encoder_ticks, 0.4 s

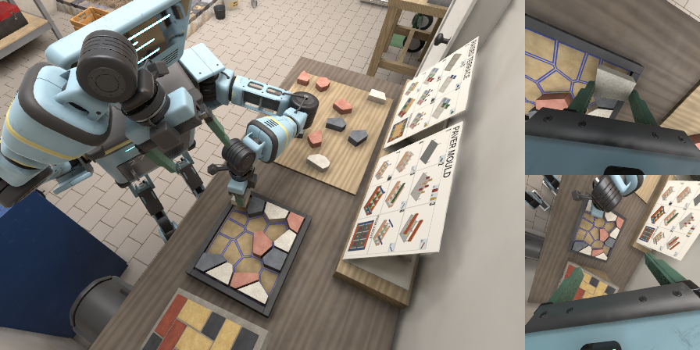R joints 157 8 -77 61 -62 102 -89, 471 12 495, 19 31 -93, 39 85 36, 110. L joints 106 39 -74 125 -91 102 -62, 395 146 97, 0 0 -100, -56 83 0, 62. Torso joints 411. Base. Camera 819 -101 927, -44 34 -83, 62 78 -1
3837,2142,1173,2737,1345,3208,1030,110,3251,2497,1204,3467,1008,3210,1343,62,411,0,0,2048

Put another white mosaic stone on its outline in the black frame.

3837,2143,1173,2738,1345,3208,1031,110,3208,2502,1175,3468,949,3180,1333,52,411,0,0,2048
